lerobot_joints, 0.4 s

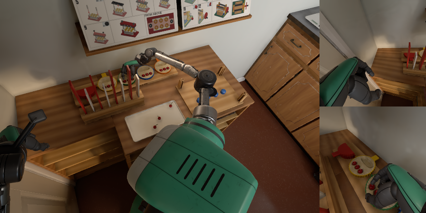R joints 98 77 -84 78 120 -57 4, 591 -407 65, -8 55 -83, 100 0 -9, 14, tips 15 27 124, 15 67 125, 7 44 72, -10 41 65, -22 40 59. L joints 132 44 -64 94 93 -99 60, 499 126 402, 0 -29 -96, -100 0 0, 23, tips 14 -20 124, 15 -73 125, 6 -43 74, -10 -40 66, -22 -39 59. Torso joints 154. Base. Camera 151 129 923, 18 -48 -86, -87 -49 9
{"right_j1.pos": 97.9, "right_j2.pos": 77.2, "right_j3.pos": -84.3, "right_j4.pos": 77.9, "right_j5.pos": 120.0, "right_j6.pos": -56.5, "right_j7.pos": 3.6, "right_grip.pos": 15, "right_thumb_x.pos": 15.0, "right_thumb_y.pos": 26.7, "right_thumb_z.pos": 124.4, "right_index_x.pos": 14.9, "right_index_y.pos": 67.4, "right_index_z.pos": 125.2, "right_middle_x.pos": 6.6, "right_middle_y.pos": 43.8, "right_middle_z.pos": 72.4, "right_ring_x.pos": -9.7, "right_ring_y.pos": 40.8, "right_ring_z.pos": 65.1, "right_little_x.pos": -21.9, "right_little_y.pos": 39.8, "right_little_z.pos": 58.5, "left_j1.pos": 132.1, "left_j2.pos": 44.3, "left_j3.pos": -64.2, "left_j4.pos": 94.3, "left_j5.pos": 92.8, "left_j6.pos": -98.9, "left_j7.pos": 59.9, "left_grip.pos": 24, "left_thumb_x.pos": 14.5, "left_thumb_y.pos": -20.5, "left_thumb_z.pos": 124.3, "left_index_x.pos": 14.8, "left_index_y.pos": -73.0, "left_index_z.pos": 125.3, "left_middle_x.pos": 6.5, "left_middle_y.pos": -43.4, "left_middle_z.pos": 73.7, "left_ring_x.pos": -9.7, "left_ring_y.pos": -40.4, "left_ring_z.pos": 65.8, "left_little_x.pos": -21.6, "left_little_y.pos": -39.2, "left_little_z.pos": 59.2, "t1.pos": 153.8, "forward.pos": 0.0, "left.pos": 0.0, "turn_left.pos": 0.0}

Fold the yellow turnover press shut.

{"right_j1.pos": 99.9, "right_j2.pos": 70.4, "right_j3.pos": -82.3, "right_j4.pos": 72.3, "right_j5.pos": 114.8, "right_j6.pos": -59.2, "right_j7.pos": -7.2, "right_grip.pos": 24, "right_thumb_x.pos": 14.9, "right_thumb_y.pos": 20.7, "right_thumb_z.pos": 124.4, "right_index_x.pos": 14.9, "right_index_y.pos": 73.4, "right_index_z.pos": 125.2, "right_middle_x.pos": 6.5, "right_middle_y.pos": 43.9, "right_middle_z.pos": 73.2, "right_ring_x.pos": -9.7, "right_ring_y.pos": 40.1, "right_ring_z.pos": 66.1, "right_little_x.pos": -21.6, "right_little_y.pos": 38.8, "right_little_z.pos": 59.8, "left_j1.pos": 132.2, "left_j2.pos": 44.3, "left_j3.pos": -64.2, "left_j4.pos": 94.3, "left_j5.pos": 92.8, "left_j6.pos": -98.9, "left_j7.pos": 59.9, "left_grip.pos": 24, "left_thumb_x.pos": 14.6, "left_thumb_y.pos": -20.3, "left_thumb_z.pos": 124.3, "left_index_x.pos": 14.8, "left_index_y.pos": -73.0, "left_index_z.pos": 125.2, "left_middle_x.pos": 6.5, "left_middle_y.pos": -43.5, "left_middle_z.pos": 73.9, "left_ring_x.pos": -9.8, "left_ring_y.pos": -39.9, "left_ring_z.pos": 65.3, "left_little_x.pos": -21.4, "left_little_y.pos": -39.3, "left_little_z.pos": 59.2, "t1.pos": 153.9, "forward.pos": 0.0, "left.pos": -0.1, "turn_left.pos": 0.0}
